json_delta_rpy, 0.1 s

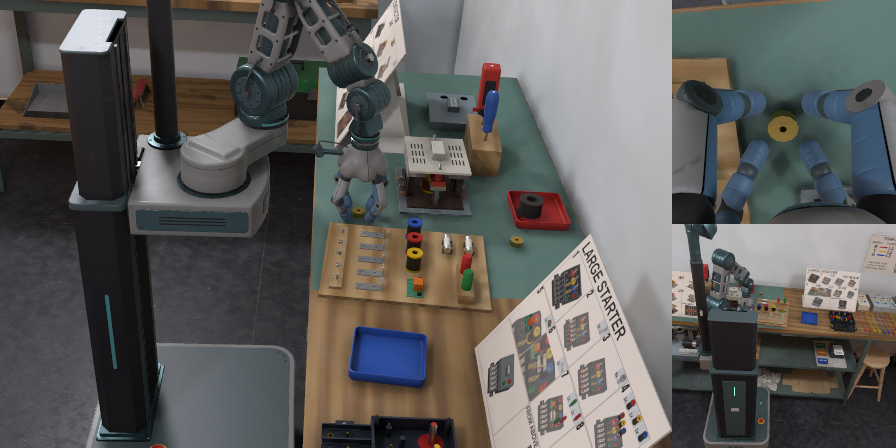R 374 -17 21, -1 1 -100, 78 63 0, 51, tips 0 -35 158, 35 0 157, 0 35 158, -35 0 158. Base. Camera 216 -1570 1017, 6 83 -55, 100 -3 6

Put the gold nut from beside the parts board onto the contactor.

{"arm": {"position": {"x": 0.1, "y": 0.0, "z": -0.3}, "rotation": {"roll": 0.0, "pitch": 0.1, "yaw": -0.3}, "grip": 0.31}}
